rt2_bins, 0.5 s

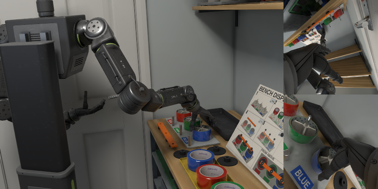R 267 -575 64, 0 0 -100, 71 -71 0, 81, tips 13 -16 101, 17 94 102, 3 94 102, -11 95 99, -24 93 82. L 251 -72 204, 28 -39 88, -1 91 41, 81, tips 13 10 103, 18 -89 104, 3 -90 105, -11 -90 102, -24 -88 86. Base. Camera -1088 -735 607, 92 29 -27, 28 -96 -7

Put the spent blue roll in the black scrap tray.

0 128 128 125 128 128 128 0 128 131 130 128 124 130 128 126 130 128 125 130 128 126 130 128 128 128 128 128 128 0 128 128 128 128 128 128 128 128 128 128 128 128 128 128 128 128 128 128
